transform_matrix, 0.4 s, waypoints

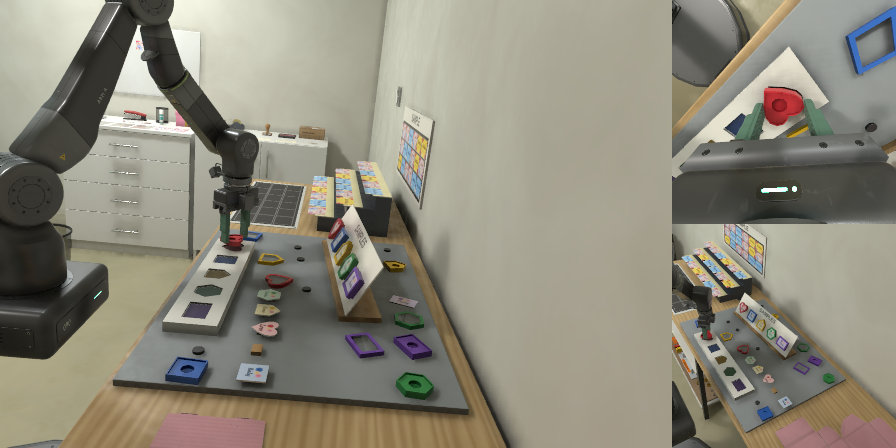R 403 316 63, 0 1 -100, 58 81 0, 53. Base. Camera 602 -910 487, 4 96 -29, 99 -1 10
matrix: -0.812 0.584 -0.003 0.403 0.584 0.812 0.005 0.316 0.005 0.002 -1.000 0.063; gripper: 0.053
base: 0.000 0.000 0.000

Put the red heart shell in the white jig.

matrix: -0.812 0.584 -0.003 0.405 0.584 0.812 0.005 0.315 0.005 0.003 -1.000 0.059; gripper: 0.049
